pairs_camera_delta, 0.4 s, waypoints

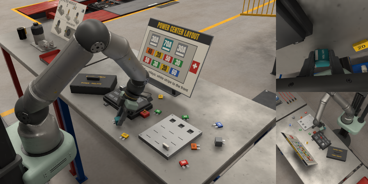R -84 126 1181, -42 84 34, 34 49 -80, 27. Base. Camera 767, -5 -84 -54

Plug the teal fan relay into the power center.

position x=+6 y=-50 z=-5 rotation rx=+18.9 ry=-16.5 rz=-4.7 grip=-27 | base forward=+0 left=+0 turn_left=+0.0
